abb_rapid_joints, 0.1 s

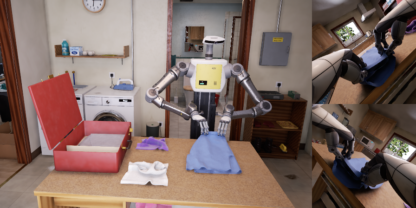R joints 44 48 -89 114 -27 -54 101, 564 -54 59, 40 23 -89, 82 34 46, 0, tips 19 52 132, 27 66 137, 7 64 138, -12 53 131. L joints 26 39 -68 114 -25 -56 80, 565 58 54, 43 -18 -89, -85 26 -46, 0, tips 19 -53 130, 27 -65 136, 7 -63 136, -11 -57 132. Torso joints 764. Base. Camera 2253 -268 729, -96 -8 -27, -9 100 1
T_ROB_R: MoveAbsJ [43.8,47.6,-88.8,114.4,-27.1,-54.3,101.1], vmax, fine, tool0;
T_ROB_R: g_MoveTo 0.0;
T_ROB_R: Set_thumb [19.0,52.0,131.8];
T_ROB_R: Set_index [26.7,65.7,137.4];
T_ROB_R: Set_middle [6.9,63.6,138.1];
T_ROB_R: Set_ring [-11.7,53.2,131.0];
T_ROB_L: MoveAbsJ [25.6,38.8,-67.9,114.5,-24.9,-56.4,80.1], vmax, fine, tool0;
T_ROB_L: g_MoveTo 0.0;
T_ROB_L: Set_thumb [19.3,-53.1,129.9];
T_ROB_L: Set_index [27.0,-64.9,136.2];
T_ROB_L: Set_middle [7.2,-63.4,135.6];
T_ROB_L: Set_ring [-11.1,-56.7,131.7];
Set_torso [764.5];
Set_base [0.0,0.0,0.0];

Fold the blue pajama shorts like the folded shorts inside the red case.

T_ROB_R: MoveAbsJ [41.7,47.6,-89.3,114.3,-31.0,-54.2,102.3], vmax, fine, tool0;
T_ROB_R: Set_thumb [22.8,85.2,111.0];
T_ROB_R: Set_index [20.4,35.1,123.4];
T_ROB_R: Set_middle [5.7,45.0,128.4];
T_ROB_R: Set_ring [-11.7,53.1,131.0];
T_ROB_L: MoveAbsJ [22.8,38.2,-68.1,114.5,-28.7,-56.2,81.1], vmax, fine, tool0;
T_ROB_L: Set_thumb [22.3,-80.7,113.7];
T_ROB_L: Set_index [20.9,-38.6,124.3];
T_ROB_L: Set_middle [6.1,-49.7,128.7];
T_ROB_L: Set_ring [-11.1,-56.4,131.5];
Set_base [-0.2,0.0,0.0];
